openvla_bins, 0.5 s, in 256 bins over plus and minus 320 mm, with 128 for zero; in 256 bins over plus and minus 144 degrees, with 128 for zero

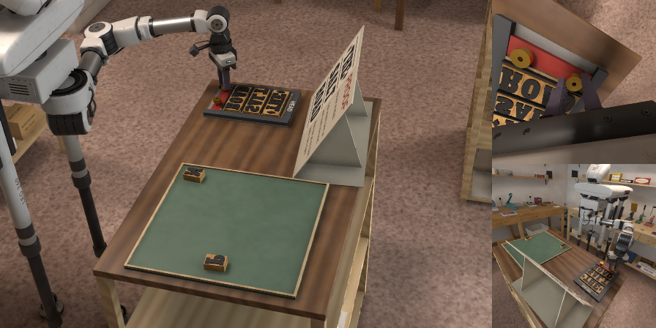R -68 -256 2255, 7 79 61, -42 -53 74, 23. Base. Camera 1226, -5 -79 -61

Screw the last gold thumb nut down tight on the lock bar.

128 128 128 128 129 128 89 128 128 128
